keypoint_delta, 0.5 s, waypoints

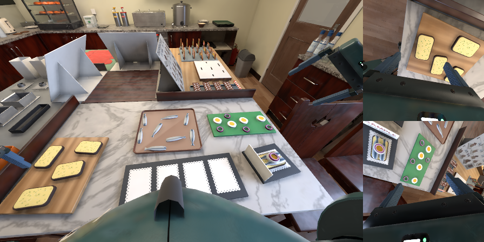R 384 204 353, -41 83 37, -63 -55 55, 110. L -448 352 112, 0 100 1, -14 -1 99, 110. Base. Camera 468, 0 71 71, 100 0 0

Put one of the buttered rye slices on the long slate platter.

R512576532401473505502435537 L500500500 B500500500
